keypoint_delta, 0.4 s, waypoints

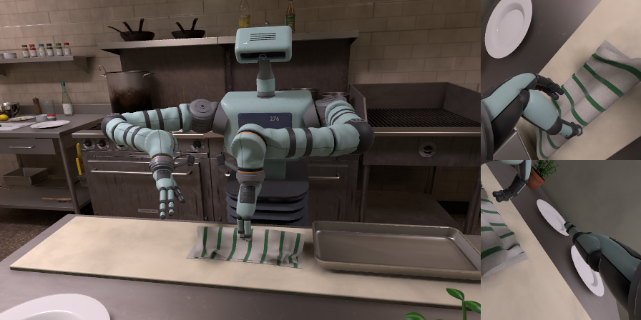R -191 373 701, 4 97 -26, 17 -26 -95, 24, tips 47 88 62, 22 119 84, 3 129 86. L 2 393 677, 8 88 46, 14 -47 87, 59, tips 13 -3 105, 18 -75 105, 3 -75 105. Base. Camera 477, -1 32 95, 100 4 0

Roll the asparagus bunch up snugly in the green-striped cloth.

R500500500t500500500i500501498m500499500 L504532517498502497500498504t500499500i500500500m500501500 B500500500
